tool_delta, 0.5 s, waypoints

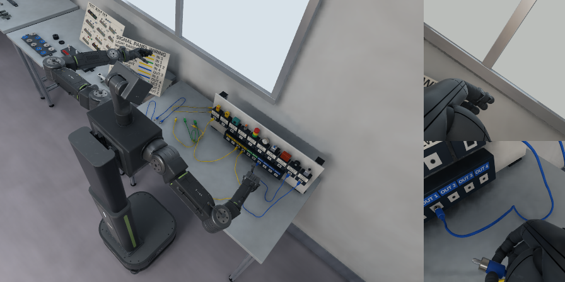R 354 1277 731, -34 71 61, 86 50 -11, 2, tips 13 28 90, 15 49 91, 5 38 53, -8 35 47, -18 35 43. L -234 1005 1326, 96 26 -11, -12 0 -99, 81, tips 13 10 103, 18 -89 104, 3 -90 105, -11 -90 102, -24 -88 86. Base. Camera 1390, 10 79 60, 99 -13 0

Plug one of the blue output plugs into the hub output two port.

R539558537494530550498t502510496i502490495m500500500r500500500l500500500 L500500500500500500500t500500500
